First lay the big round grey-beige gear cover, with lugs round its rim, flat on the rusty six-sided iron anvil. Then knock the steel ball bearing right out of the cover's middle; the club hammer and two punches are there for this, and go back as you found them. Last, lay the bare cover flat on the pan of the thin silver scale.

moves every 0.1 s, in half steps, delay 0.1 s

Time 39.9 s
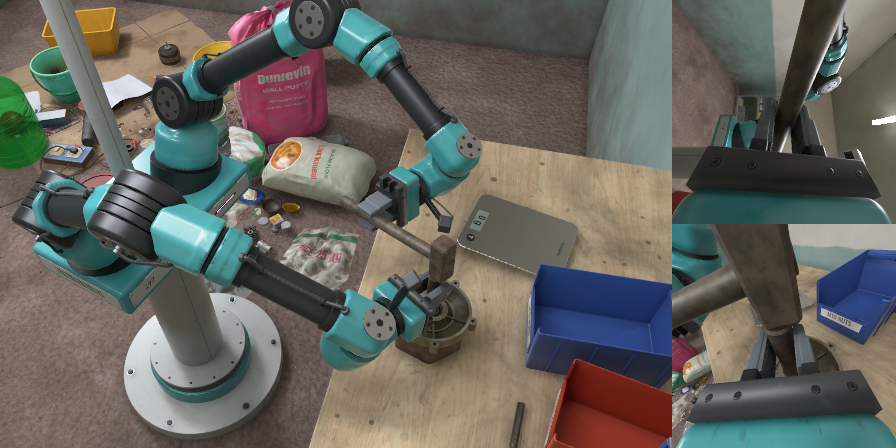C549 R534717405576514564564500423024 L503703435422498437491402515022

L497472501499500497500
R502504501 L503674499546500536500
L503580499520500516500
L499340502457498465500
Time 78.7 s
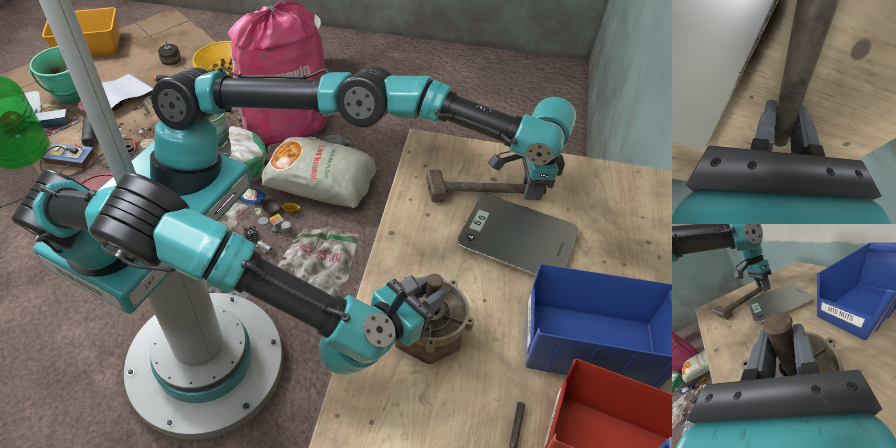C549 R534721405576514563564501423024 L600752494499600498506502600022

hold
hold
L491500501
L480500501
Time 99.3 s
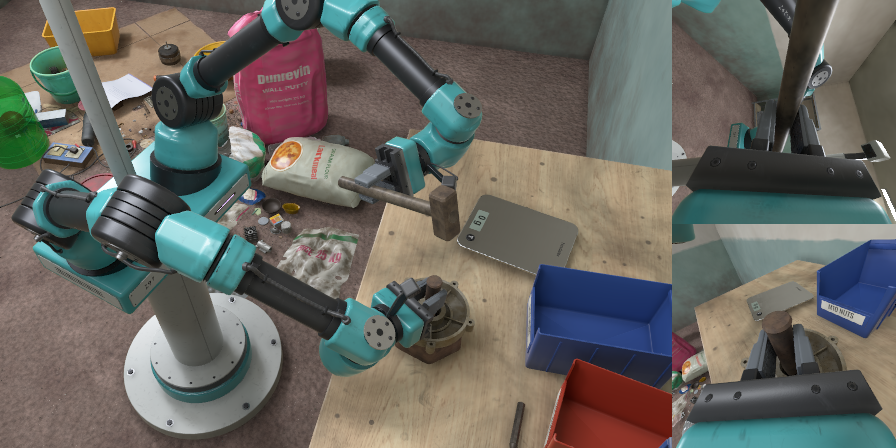C549 R534722405576514563564500423024 L503685435422500437475408530021

L500488500
hold
hold
R500502500 L493488502494500498500
R500504500 L488500504499500502500
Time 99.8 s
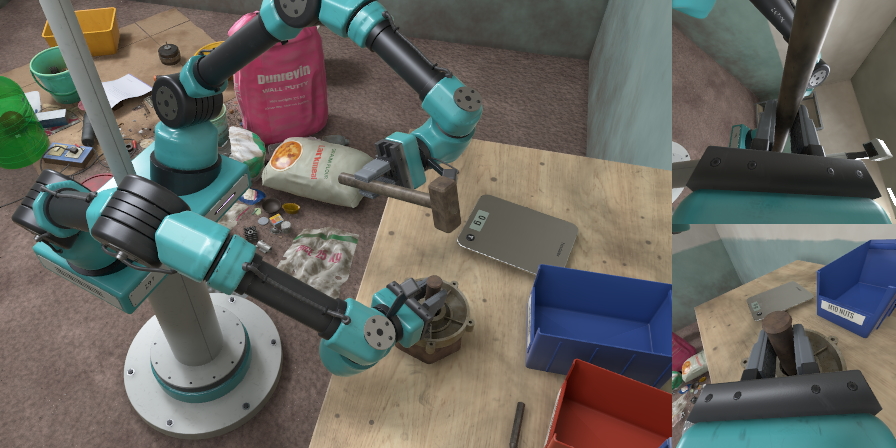C549 R534722405576514563564501423024 L503683435422500437474409532021

L490608505526500522500
L497726503555500546500
L499620502527500525500
L500374500461500468500
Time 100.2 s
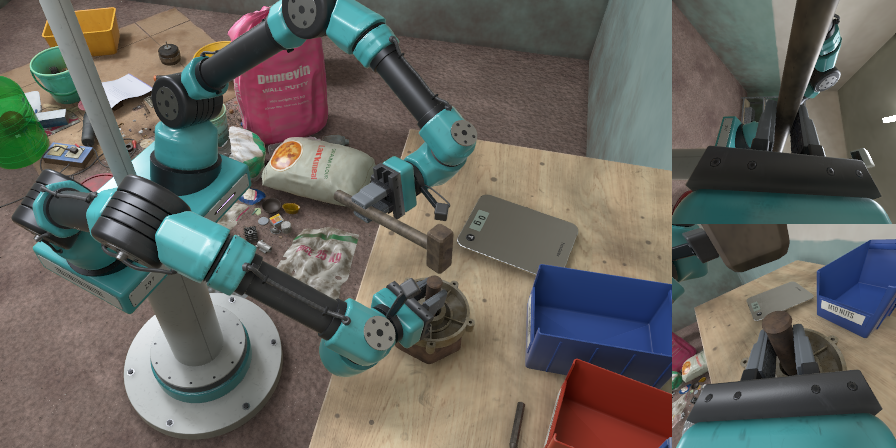C549 R534722405576514563564501423025 L501707435423499437494401509023

L500350500463500467500
L497540501510500508500
L502680501544500537500
L500524500504500506500
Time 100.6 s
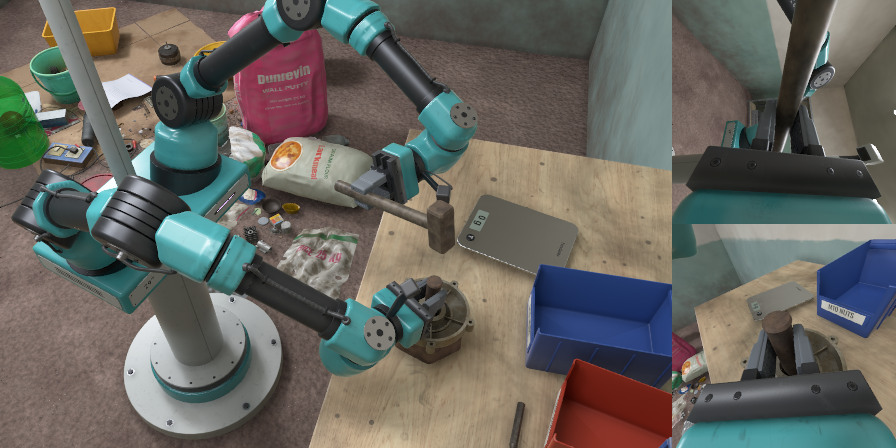C549 R534723405576514563564500423024 L501697435423500436485403519021

L501324498453500461500
L498410499478500483500
R500502500 L499638502536500530500
L502650501537500533500
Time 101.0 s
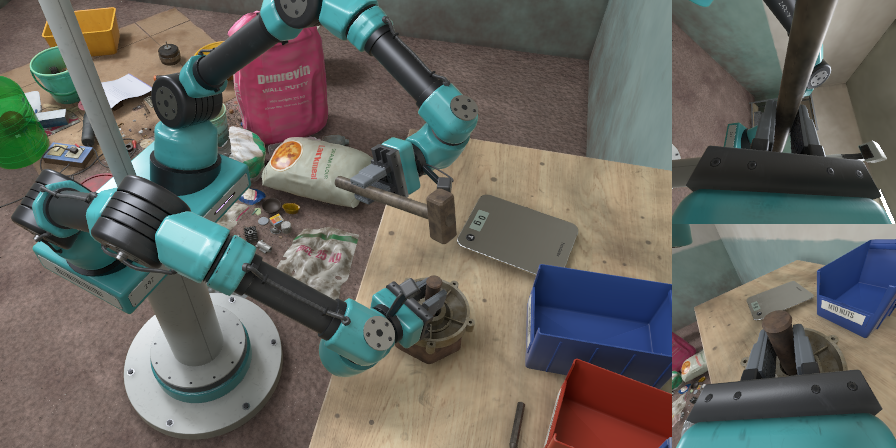C549 R533723405576514563564500423024 L501689435423499437479406526021

L499422502477500483500
R498502499 L498336499467500469500
L497490501496500494500
L502682501544500537500
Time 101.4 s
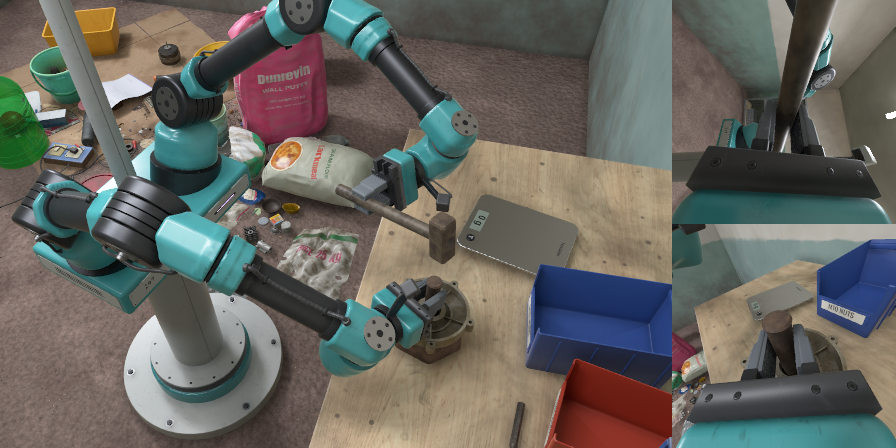C549 R533723405576514563564500423024 L501689436423500437480405525021

L500576500515500518500
R499500502 L501344498453500461500
L498298499452500457500
L497388501471500474500
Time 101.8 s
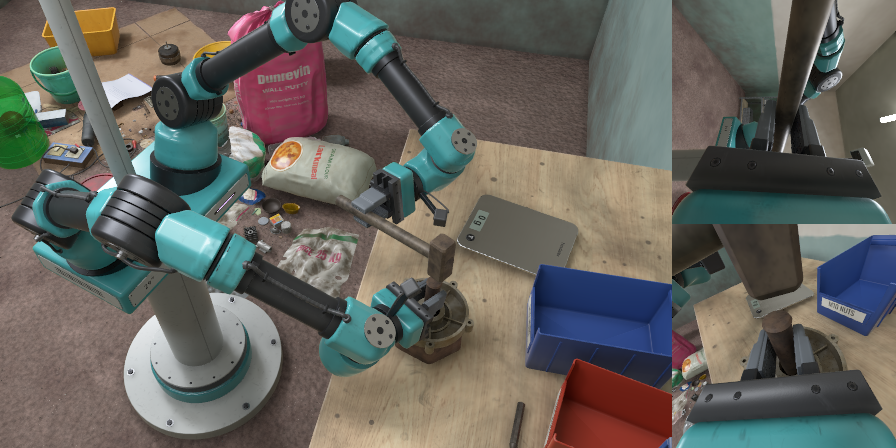C549 R534723405576515563564500423024 L501695435423498437484404522021

L501480498
hold
L500496500493500495500
R500502500 L499498504
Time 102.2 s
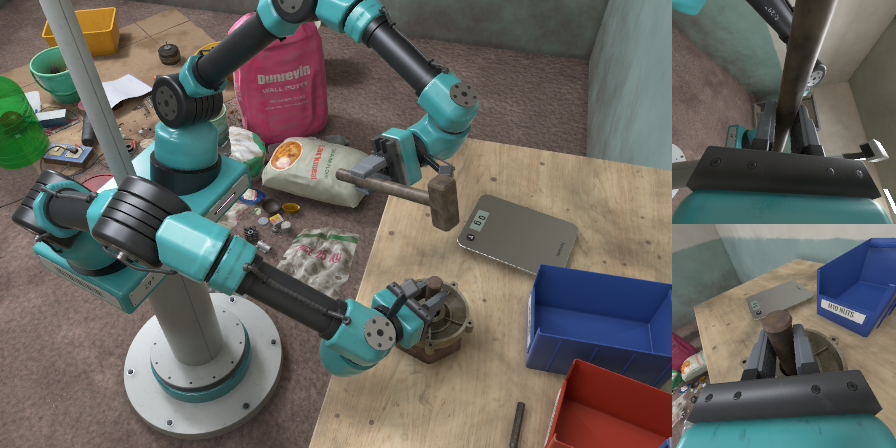C549 R534723405576515563564500423024 L501681435423499437475408531021

L497502508
R500504500 L497580508515500512500
L498698506547500539500
L499688502545500540500
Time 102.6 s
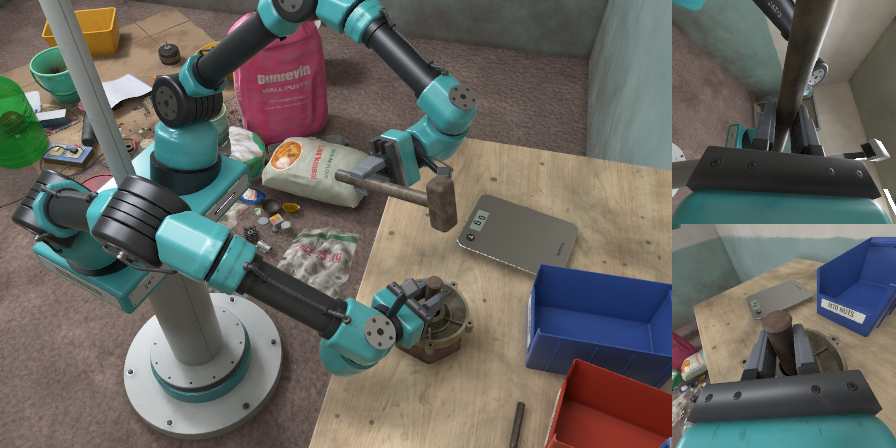C549 R534723405576515563564500423024 L501687436423500436478406527021

L500468500485502490500
L501324498460500464500
L497444501493500491500
L499664502545500534500
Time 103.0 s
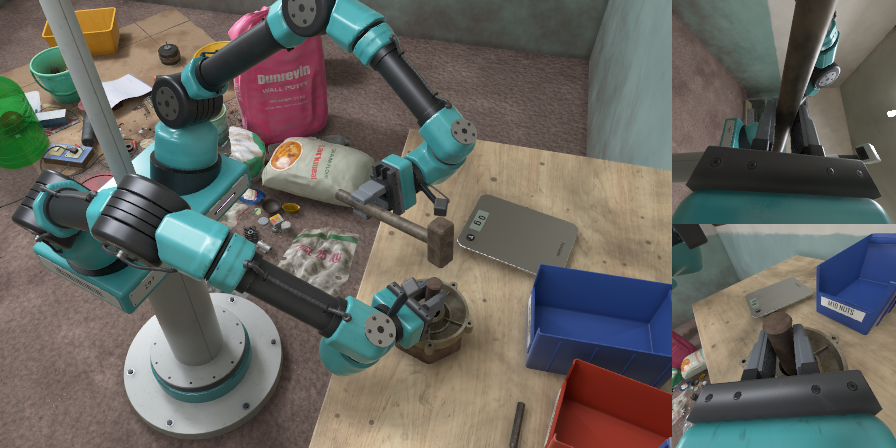C549 R534723405576516563564500423024 L501691436422498437481405526021

L500614500528500523500
L498374499461500468500
R499500502 L499294497448500455500
L498364499464500470500
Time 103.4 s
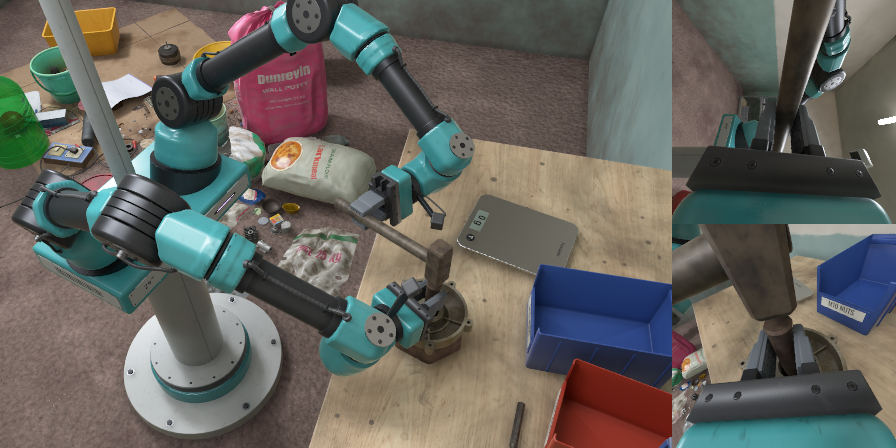C549 R534723405576515563564500423024 L501699436423499437486403519021

L503466499486500491500
hold
hold
hold
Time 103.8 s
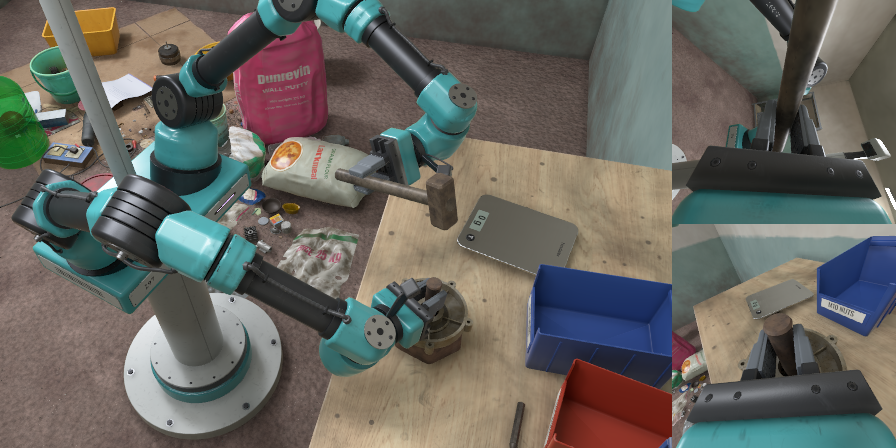C549 R534723405576515563564501423024 L501682436423499437475409532021

hold
L500494500
hold
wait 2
L510504502490498488500
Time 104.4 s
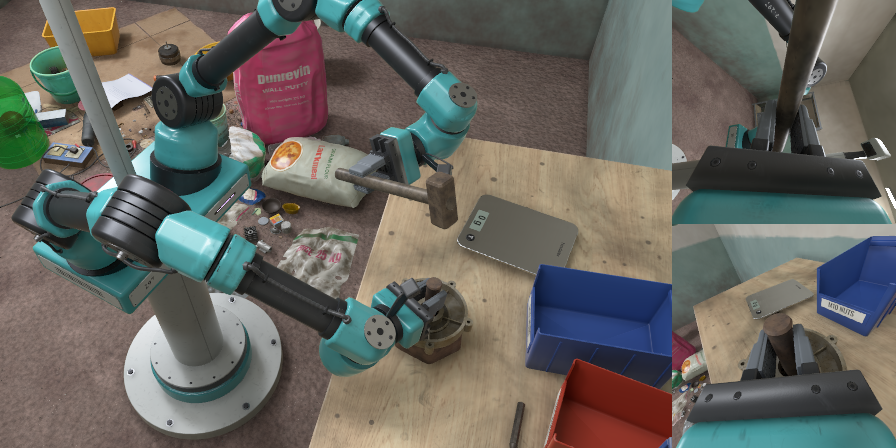C549 R534723405576515563564501423024 L501682436423499437475409532021

L521510506484496479500
L533518510480494473500
L539522510479492471500
L545526512478490468500
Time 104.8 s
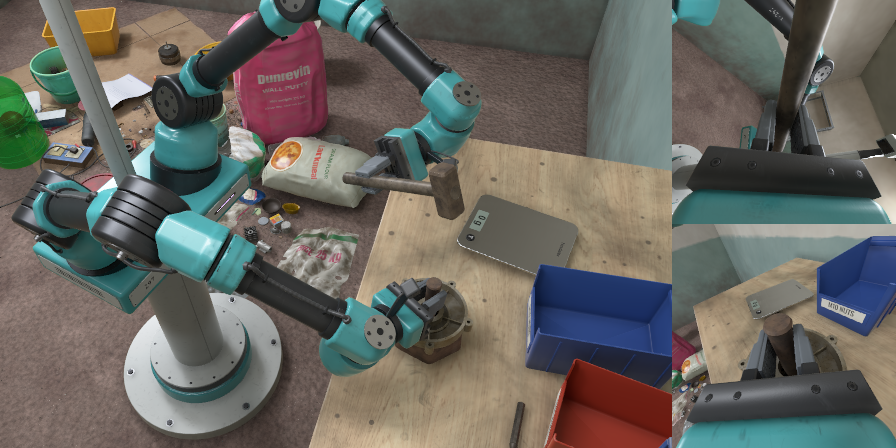C549 R534723405576515563564501423024 L505684438424503435464415538021

L546526513478490466500
L546526513479492465500
L546524515479492465500
L545524517480492463500
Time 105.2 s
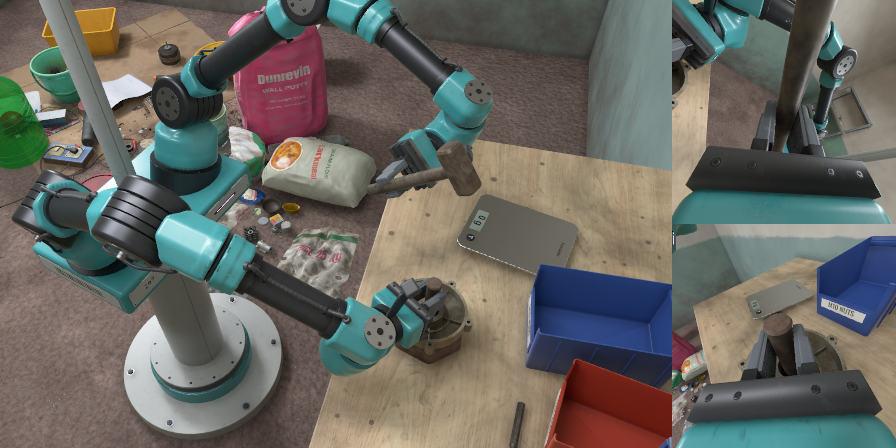C549 R534723405576515563564501423024 L514691440430510429444431545021

L546526519482494463500
L546526519483494464500
R500500500 L546524519483494466500
R500488500 L546524521483496464500
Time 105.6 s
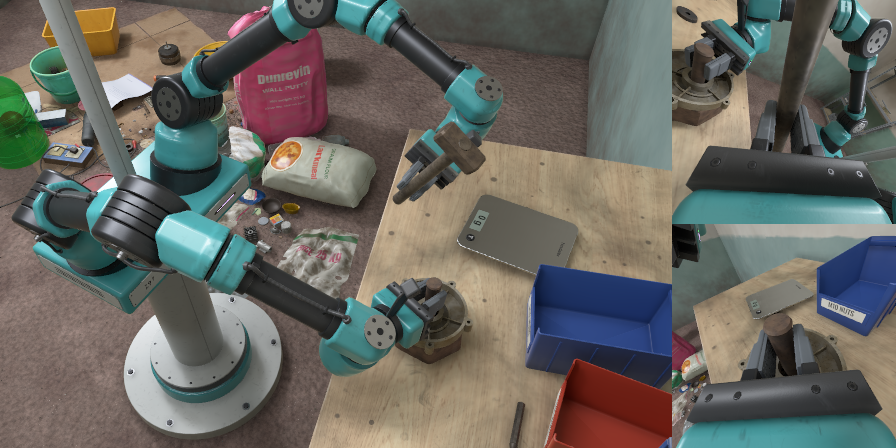C549 R534723405576516563564501423024 L524697444438519424426455549021

R500470500 L547526522485496465500
R498452506497498501500 L545524523485496465500
R497446514492496505500 L546524526485496465500
R496448528483494511500 L545524527488498464500
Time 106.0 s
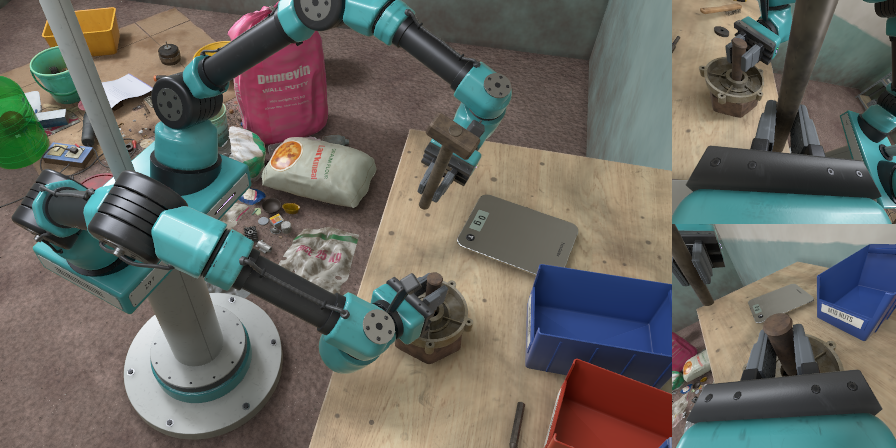C549 R534718405576515564564500423024 L534703449446526420416482551021

R496460541475492514500 L545524527488498464500
R495476549473490516500 L547522528489500466500
R493490555470490517500 L546522530491500467500
R491500559470490519500 L544524531491500467500
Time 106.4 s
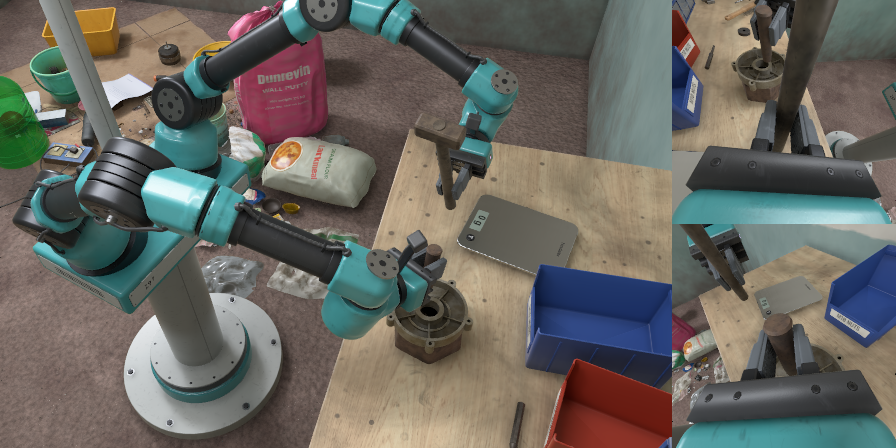C549 R533710413569533564569495428024 L544709455455534417415511551021

R490506560470490519500 L543522533491500467500
R492510561470488519500 L546522532493502467500
R492508563470488519500 L545520534495502468500
R492510561470488519500 L543522535495502468500
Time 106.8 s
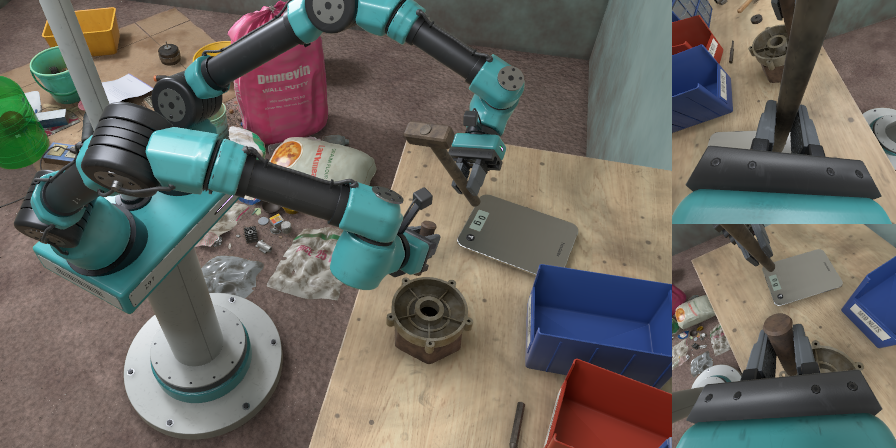C549 R531711426558556559576490436024 L554715462465542416423538551021

R490508560470488519500 L542520537494504470500
R490508560470488519500 L543522539496504471500
R490508560470488519500 L543520539498504470500
R491514554470490519500 L541518539498504470500
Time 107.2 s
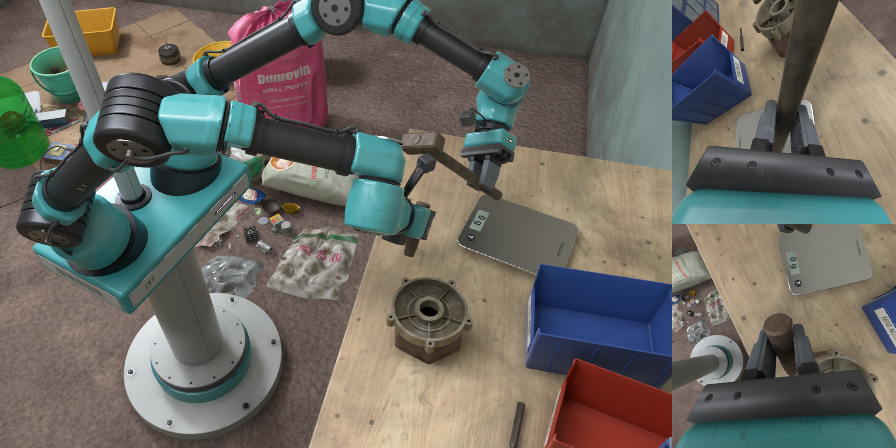C549 R529714439543576548583487446024 L564721470475548416439560552021

R491520548470490519500 L540520541498506471500
R494530534470488519500 L540520542500506472500
R495542519470488519500 L539518544502506473500
R495554507470488519500 L539518544503508474500
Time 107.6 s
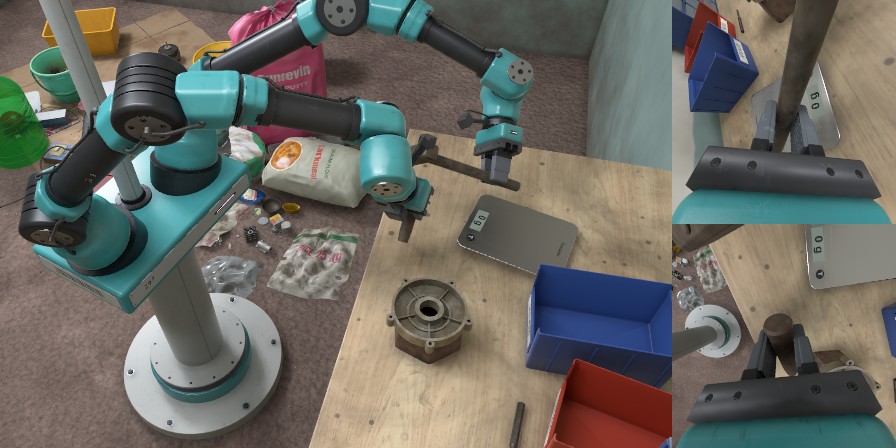C549 R527718449528591532589488456024 L573726478486554417461574555021

R494562500467488520500 L538518546503508474500
R496564494467488520500 L538518546503508474500
R497562497470488519500 L536516547503508474500
R498562495470490519500 L534516547505508474500
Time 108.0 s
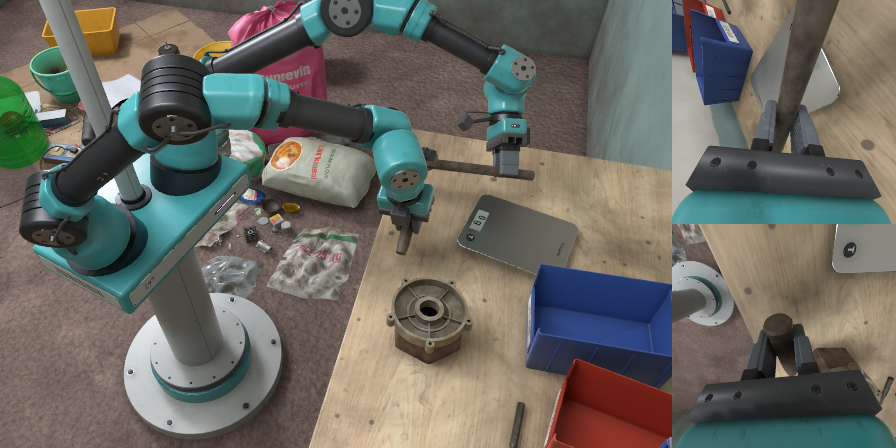C549 R526731450512599511594493467024 L582731488497559420487579559021

R496558494472490517500 L533512544506508477500
R498546495477490515500 L527510536506508485500
R497534497481494510500 L519508528503506491500
R498516499490496505500 L507502515501502498500
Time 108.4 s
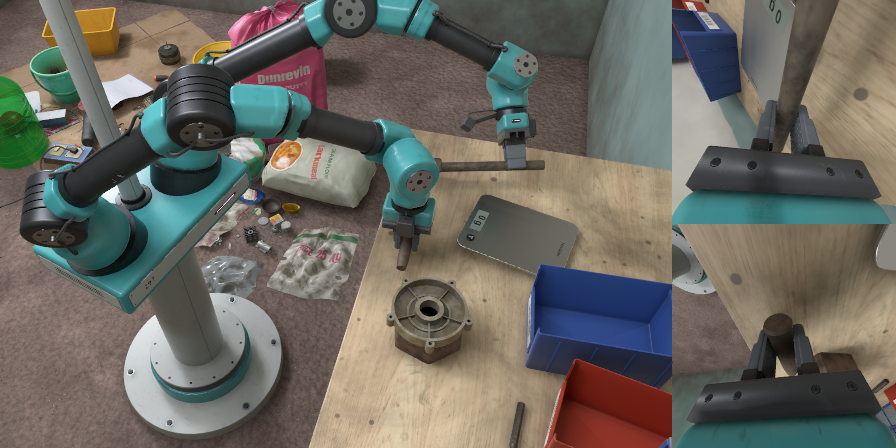C549 R525744448499600492597499475024 L589735497506563422510577563021

hold
hold
L497496501502500511500
L497496501503500514500
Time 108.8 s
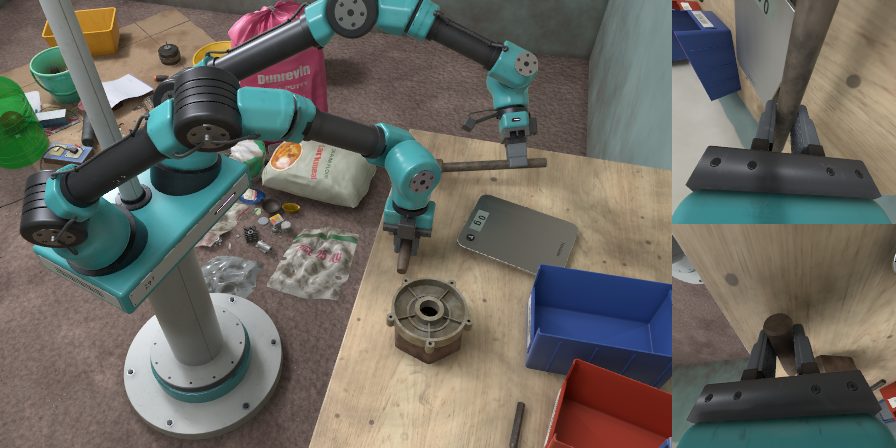C549 R525746448497599487597500477024 L591736499508563423514576563021

hold
L497496501501500509500
L497496501501500509500
hold
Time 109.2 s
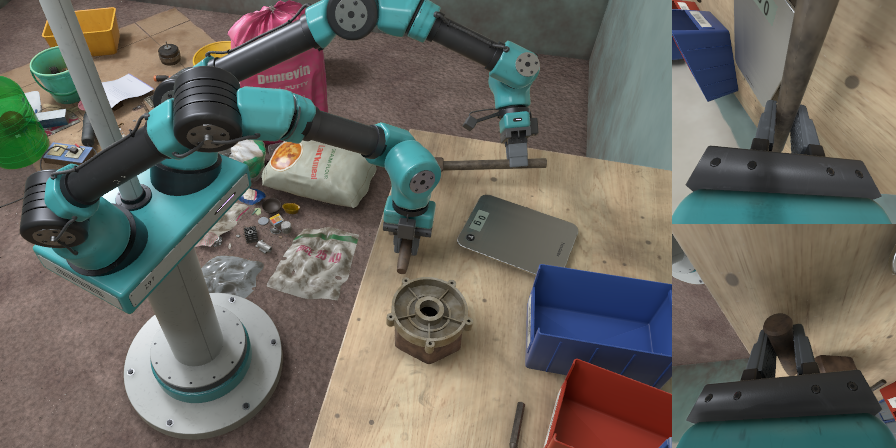C549 R525746448497599488597500477024 L591736499506565424512575565021

L497496501501500509500
hold
hold
hold
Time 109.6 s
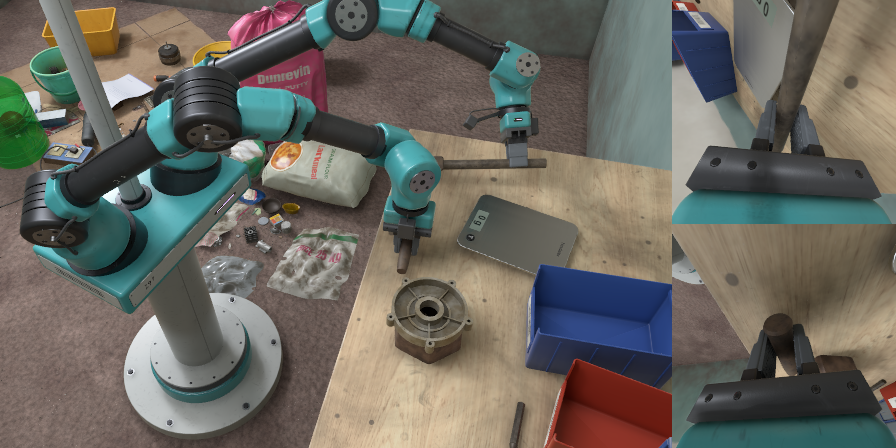C549 R525746448497599488597500477024 L591736499505565424511575565021

hold
hold
L496496500
hold
L497496501
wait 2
R500506500497500501500 L504500500498500510500
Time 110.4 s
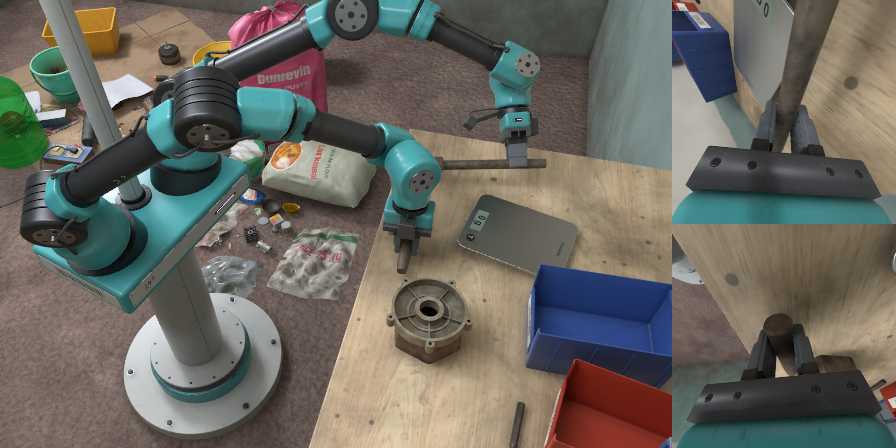C549 R525746448497599488597500477024 L590736499505565424511575565021

R498514499 L511506498498500512500
R498522499 L516512497498498510500
R498522499497500501500 L514512497499498508500
R498522499 L510514497503498510500
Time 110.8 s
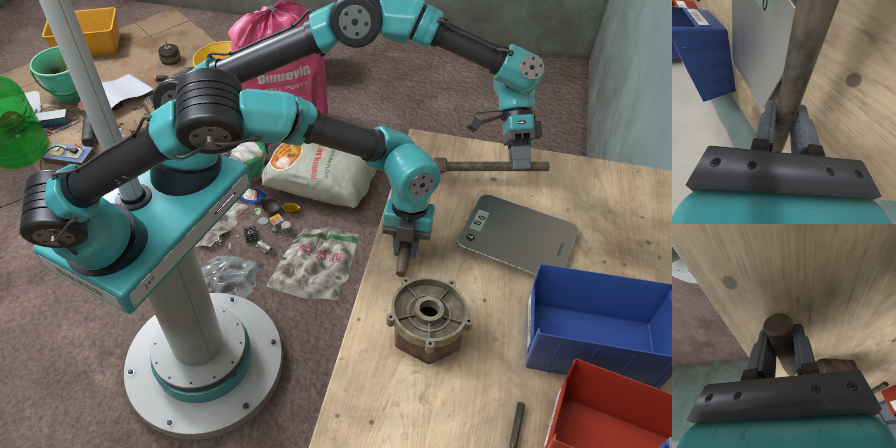C549 R525749448496599487597501477024 L593737498504565424509576565021

R498518499 L505512498510500508500
R498512499 L500512496518500509500
R500506500 L498510493527498508500
R500500500 L498508493531496507500
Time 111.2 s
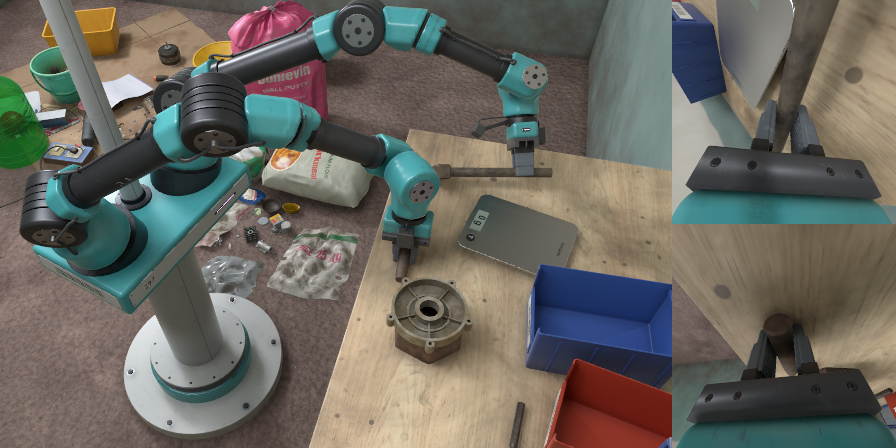C549 R525754448496599486597501477024 L595742497503570429509571570021

L498508493535498509500
L498508493534498511500
L498510493535498509500
L498510495535498509500
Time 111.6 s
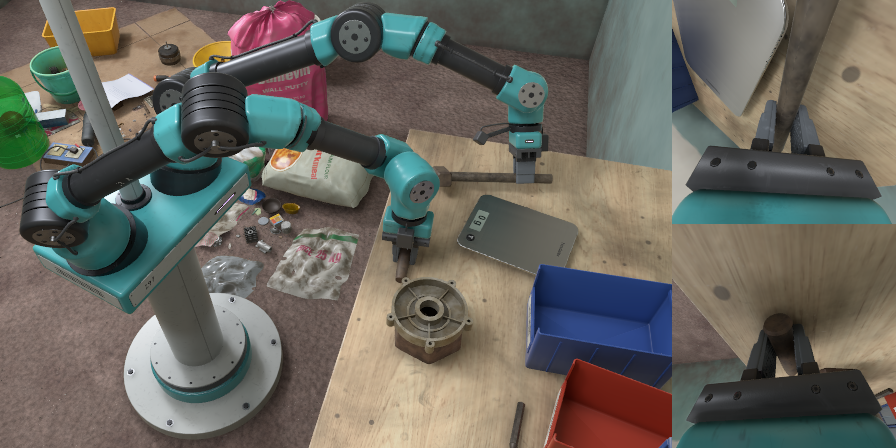C549 R525754448496599485597501477024 L595744496503585448507552585021

L498510495535498509500
L497510497536498507500
L497512497536498507500
L496510499535498509500
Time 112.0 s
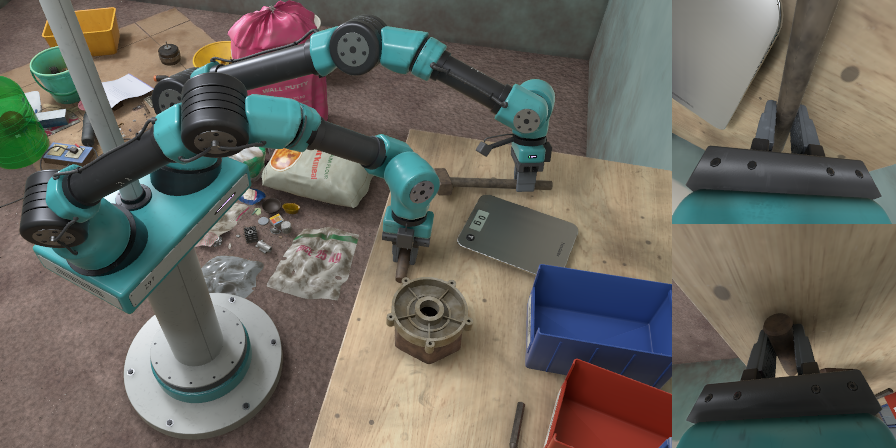C549 R525754448496599485597501477024 L595748495503596472506528596021

L496510499533500508500
L496506499527500508500
R500502500502500501510 L496510499522498499510
R500502500502500501506 L496506500513498499509
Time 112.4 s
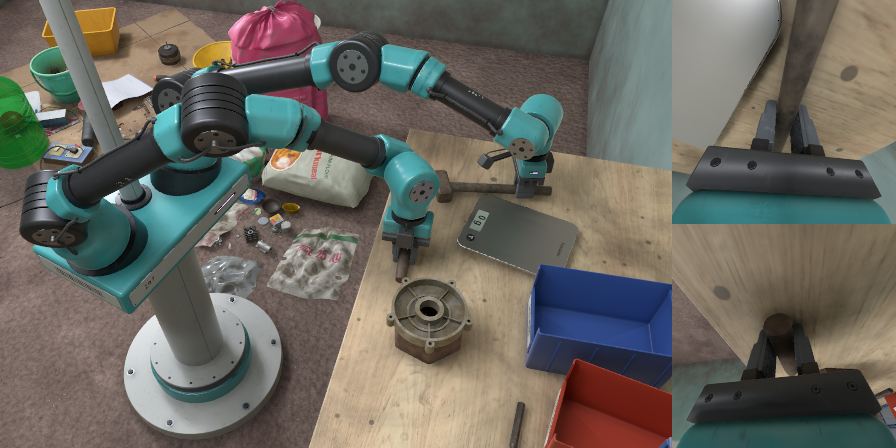C549 R525754448496599485597501477024 L595751494502600495505505600021

L496502500505500504500
hold
hold
hold
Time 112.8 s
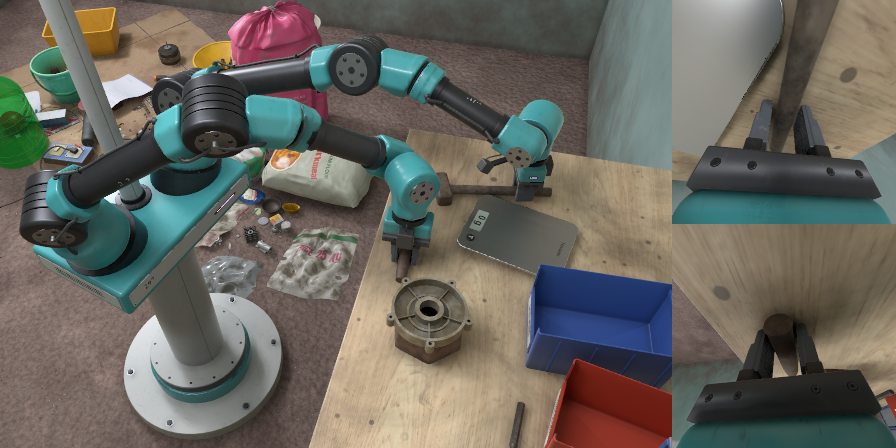C549 R525754448495599486597501477030 L595751494503600500504499600030

hold
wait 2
L500502500
hold
hold
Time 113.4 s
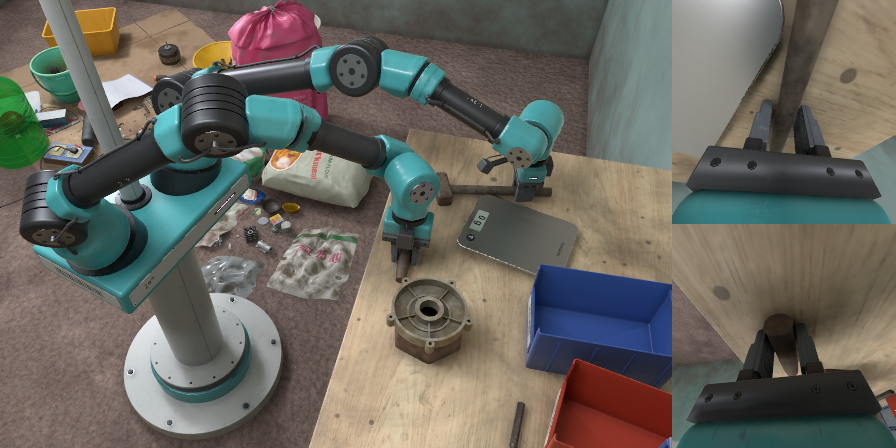C549 R525754448495599486597501477030 L595752494502600500504499600030

hold
R500482500 L497486501
R500464500 L493470502
R498444499 L488452498497496501500
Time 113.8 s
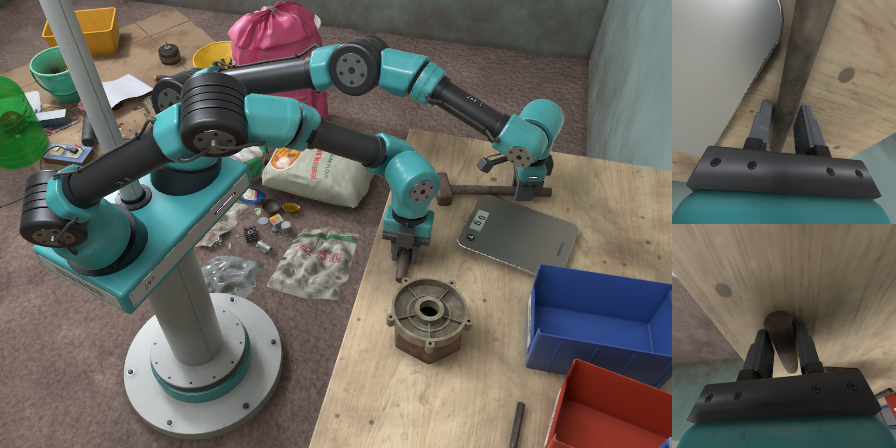C549 R525751448495599486597501477030 L595750494502600500504499600030

R498434499 L484444492496490505500
R498426499 L478436483493480508500
R494426493500500500530 L474436478490474509500
R483434477501504498500 L473432475488470510500
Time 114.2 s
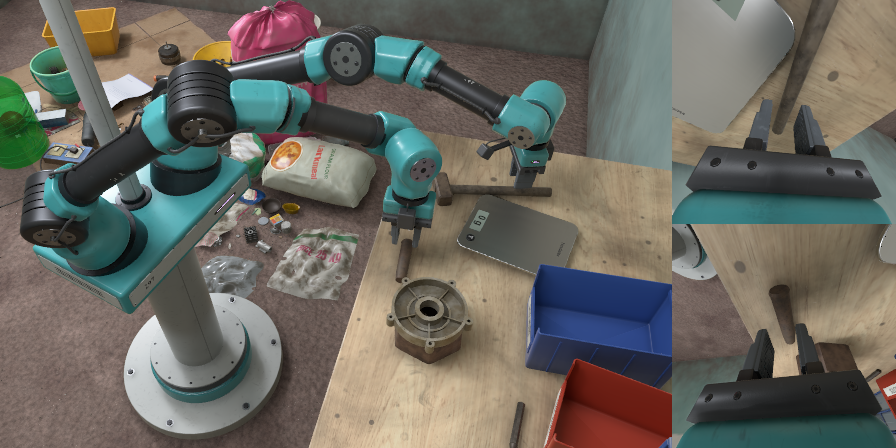C549 R524737448495599486597501477031 L591738492499600496494504600030

R470444459501508498500 L472434471487468512500
R454458440501510496500 L472436466487468512500
R442468427500512496500 L470442465485468512500
R437472417500514496500 L470456459485466512500
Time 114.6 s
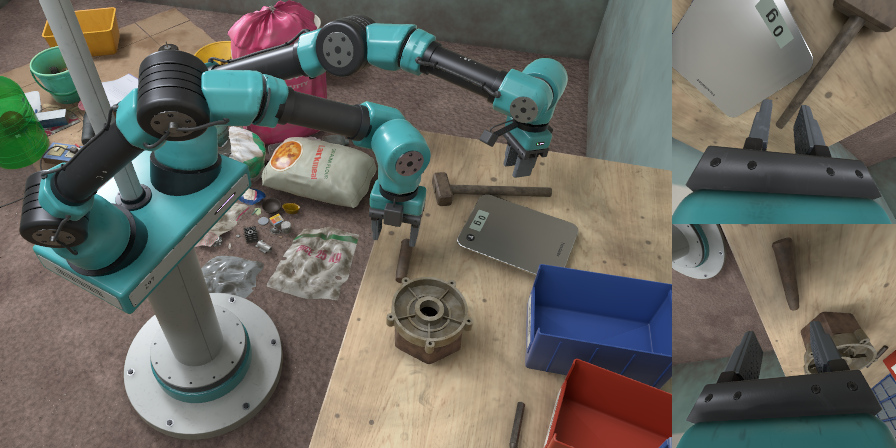C549 R516726438497599487596499471060 L585723485493599486470512595030

R434474414501516496500 L469470450487466512500
R432474413502516494500 L468484437487468512500
R433474416502516494500 L467496433487468512500
R434472414502516494500 L467502428485468512500
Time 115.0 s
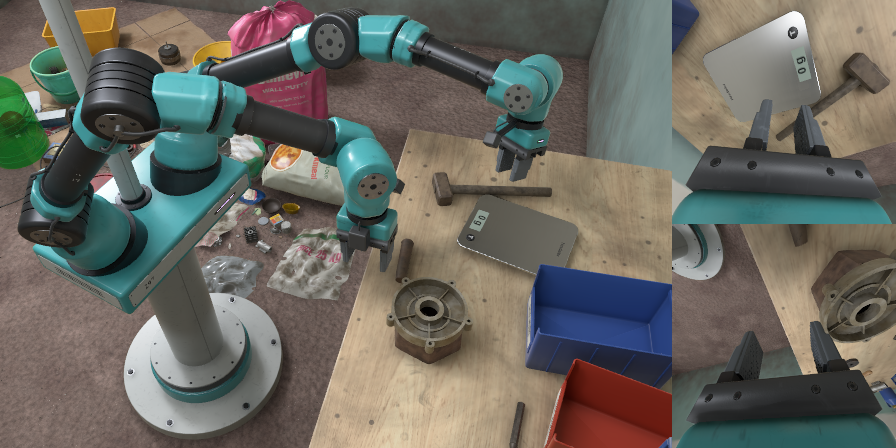C549 R502720419500599488592496460060 L578718474489596474446517583030

R432472413501514496500 L468502426485466512500
R432474413500514496500 L469502429487466512500
R434474414500516496500 L469502429487468512500
R433472416502516494500 L469502429485468512500
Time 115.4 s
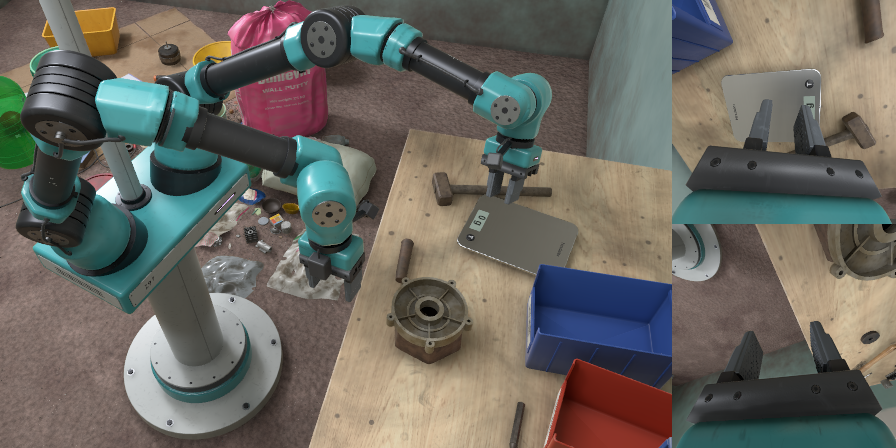C549 R488714401502599489587492450060 L571718458489592462426518565030

R433474416502516494500 L469502429485468512500
R437474417500514496500 L469502429487468512500
R440476420500514496500 L469504429487466512500
R450480434501512496500 L469502427486466510500
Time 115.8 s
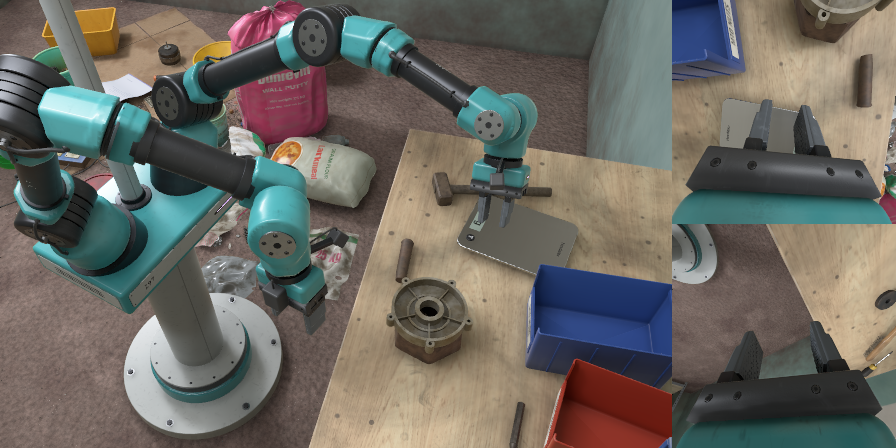C549 R474708382505599489580489441060 L564719442492586450411516542030

R462484452501508498500 L471502429486468510500
R480492473 L469502429487468512500
R493498491500502500500 L470502431487468512500
L471502429485468512500
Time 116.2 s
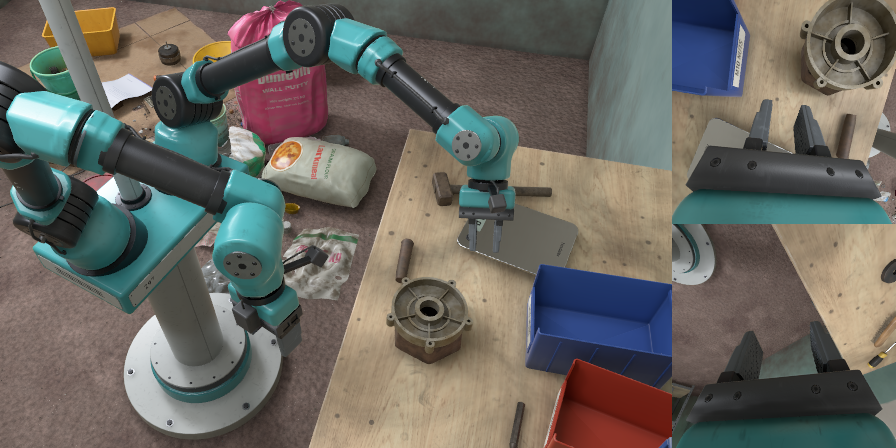C549 R467706373506599490577489437060 L558719426499580441402511518030

L471502429485466512500
L470502431488468510500
L472502436488470510500
L477502447490474509500
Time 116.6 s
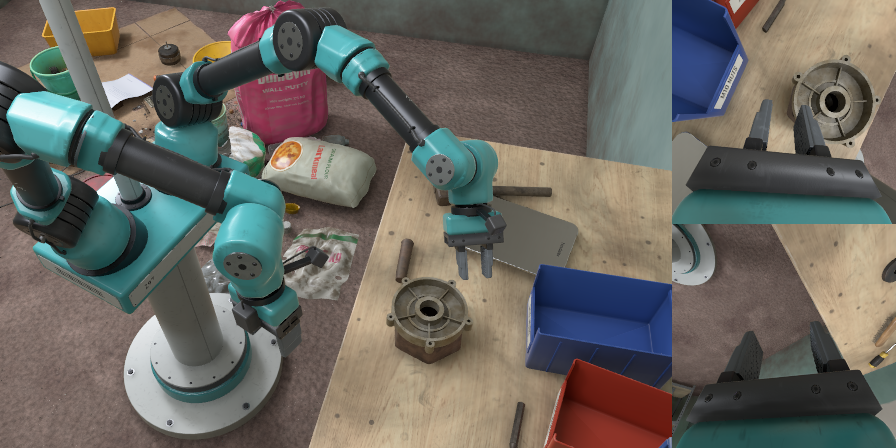C549 R467706373506599490576489436060 L551720411507574434400503493030

L483500460492482505500
L491500478495490502500
hold
hold
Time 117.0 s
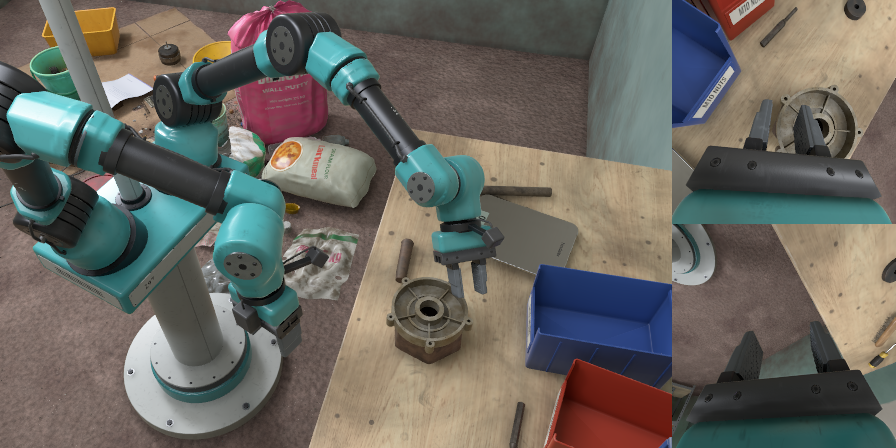C549 R467706374506599490576489436060 L548720404513572431402499481030

hold
hold
hold
L502498501
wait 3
L498516499
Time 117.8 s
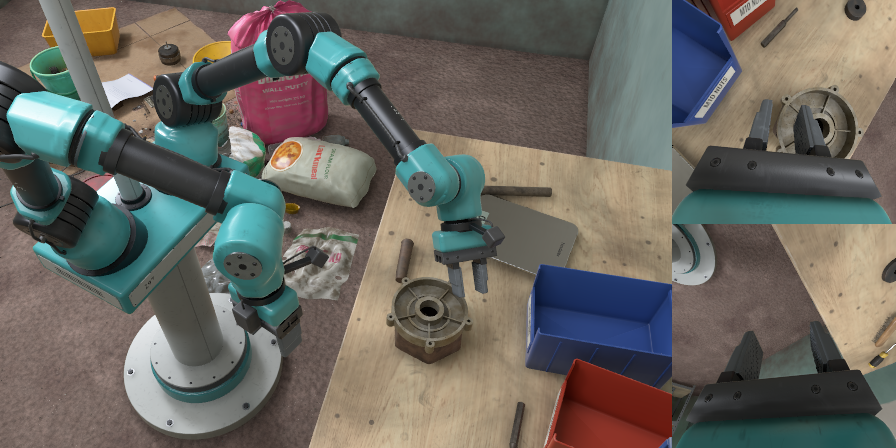C549 R467706374506599490576489436060 L549720404513571431402499481030

L498532499
L499542502
L499540502
L498532499
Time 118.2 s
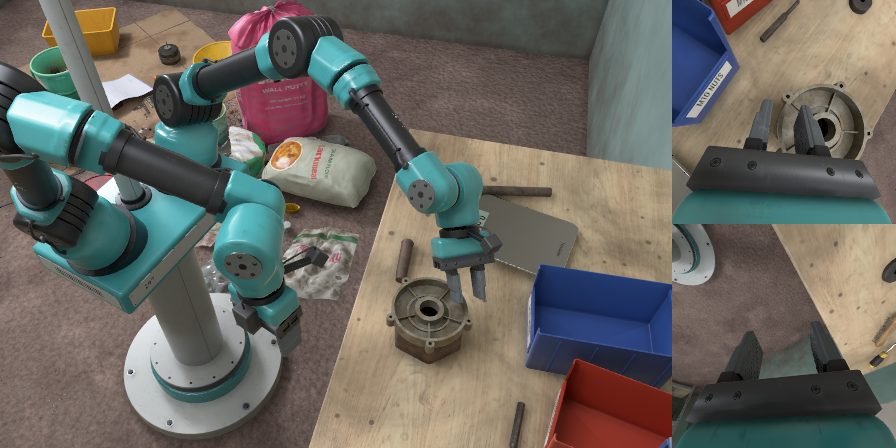C549 R467706374506599490576489436060 L548725405513572431402499481030

L498518499
L500508500
hold
hold
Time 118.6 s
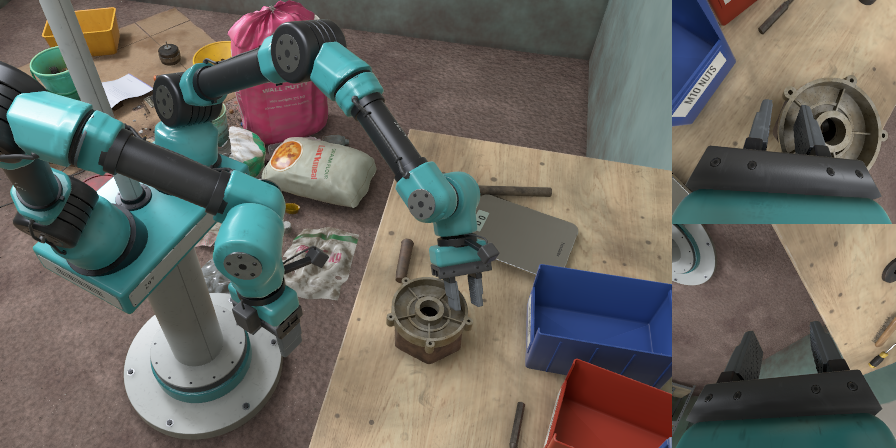C549 R467706374506599490576489436060 L548730404513572431402499481030

L500500500500500500470
hold
hold
hold
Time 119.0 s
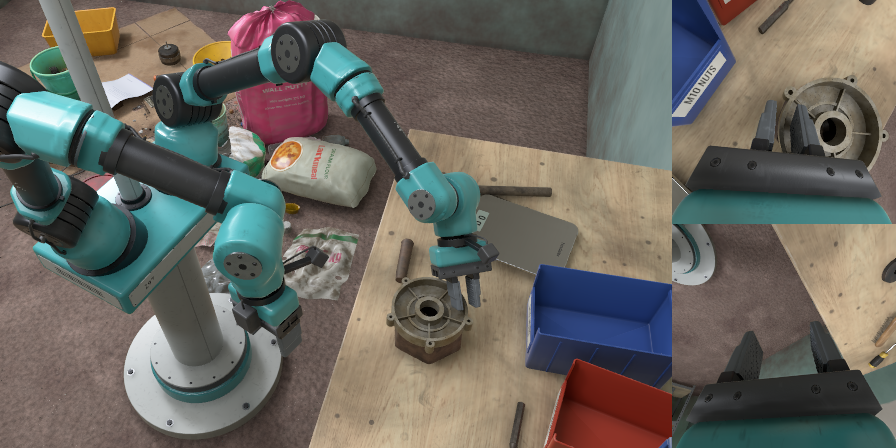C549 R467706374506599490576489436060 L548730404513572431402499481016

hold
hold
L500492504499498502500
L505480510
